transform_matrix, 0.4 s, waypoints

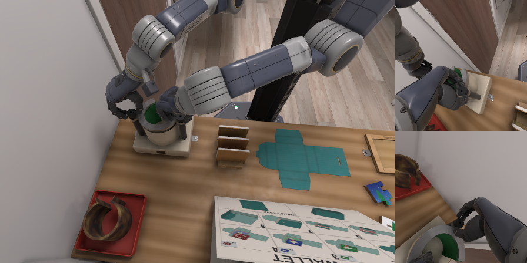R 616 -125 171, -1 0 -100, 86 -52 0, 24, tips 15 27 125, 23 66 125, 6 66 126, -10 41 58, -22 41 53. L 520 -11 172, 0 0 -100, 1 100 0, 23, tips 15 -29 124, 21 -67 125, 4 -67 125, -12 -62 122, -27 -63 109. Base. Camera 706 260 640, -34 -37 -86, -72 70 -2
right matrix: 0.517 0.856 -0.005 0.616 0.856 -0.517 0.000 -0.125 -0.003 -0.004 -1.000 0.171; gripper: 0.024; thumb: 0.015 0.027 0.125; index: 0.023 0.066 0.125; middle: 0.006 0.066 0.126; ring: -0.010 0.041 0.058; little: -0.022 0.041 0.053
left matrix: -1.000 0.009 -0.001 0.520 0.009 1.000 0.000 -0.011 0.001 0.000 -1.000 0.172; gripper: 0.023; thumb: 0.015 -0.029 0.124; index: 0.021 -0.067 0.125; middle: 0.004 -0.067 0.125; ring: -0.012 -0.062 0.122; little: -0.027 -0.063 0.109
base: 0.000 0.000 0.000

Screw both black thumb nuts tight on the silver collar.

right matrix: -0.270 0.963 -0.006 0.616 0.963 0.270 -0.001 -0.125 0.001 -0.006 -1.000 0.172; gripper: 0.030; thumb: 0.015 0.024 0.125; index: 0.023 0.069 0.125; middle: 0.006 0.070 0.125; ring: -0.010 0.041 0.060; little: -0.022 0.041 0.055
left matrix: -0.700 -0.714 -0.004 0.520 -0.714 0.700 -0.001 -0.013 0.003 0.002 -1.000 0.171; gripper: 0.028; thumb: 0.015 -0.026 0.124; index: 0.021 -0.069 0.125; middle: 0.004 -0.068 0.125; ring: -0.012 -0.064 0.122; little: -0.027 -0.066 0.109
